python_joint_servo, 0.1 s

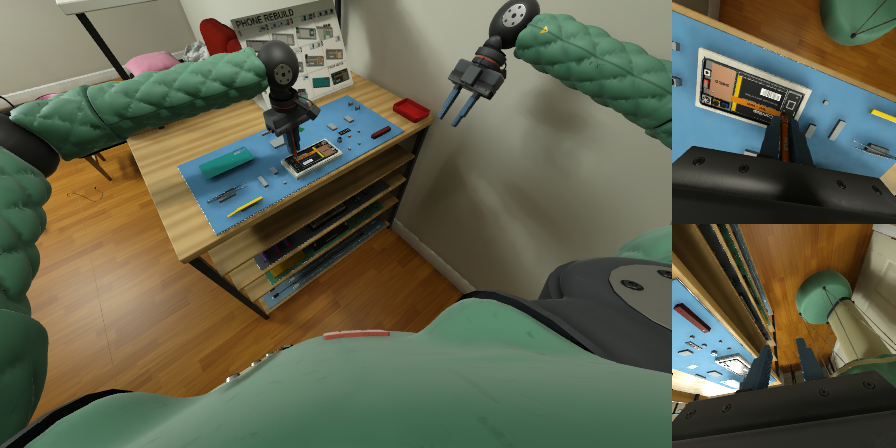R joints 62 78 -54 111 -63 95 -80, 614 -455 157, -20 46 -86, -91 -41 0, 34. L joints 84 27 -84 109 85 -95 -68, 691 -32 83, 0 0 -100, -52 85 0, 12. Torso joints 579. Base. Camera 130 -22 505, 54 -13 -83, -24 -97 0
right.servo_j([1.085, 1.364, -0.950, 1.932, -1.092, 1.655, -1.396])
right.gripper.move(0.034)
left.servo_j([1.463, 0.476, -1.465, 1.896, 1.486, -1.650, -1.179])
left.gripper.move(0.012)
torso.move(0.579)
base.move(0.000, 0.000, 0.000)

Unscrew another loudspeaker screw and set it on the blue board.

right.servo_j([1.084, 1.365, -0.951, 1.932, -1.093, 1.653, -1.397])
left.servo_j([1.449, 0.475, -1.455, 1.897, 1.477, -1.661, -0.691])
left.gripper.move(0.000)
torso.move(0.580)
